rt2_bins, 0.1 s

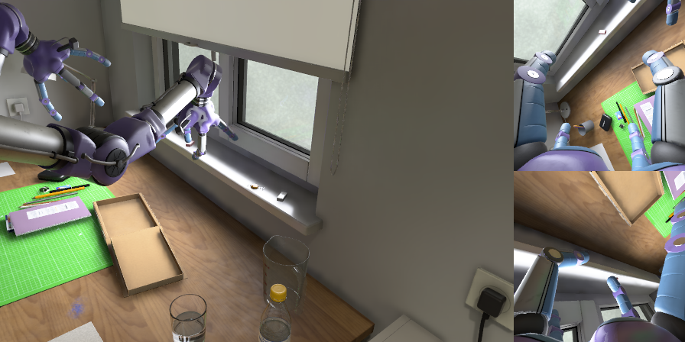R 804 -96 76, 21 35 -91, 50 76 41, 56, tips 0 -40 179, 146 0 158, 0 36 179, -146 0 158. L 659 207 237, 68 -7 -73, -24 -96 -14, 195, tips 0 110 179, 110 0 179, 0 -110 179, -110 0 179. Camera -98 -832 523, 80 44 -42, 50 -87 4

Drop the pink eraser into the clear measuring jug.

0 131 136 130 134 131 111 207 128 131 128 128 128 128 128 128 128 128 128 128 128 128 128 128 128 128 0 128 128 128 128 128 128 128 128 128 128 128 128
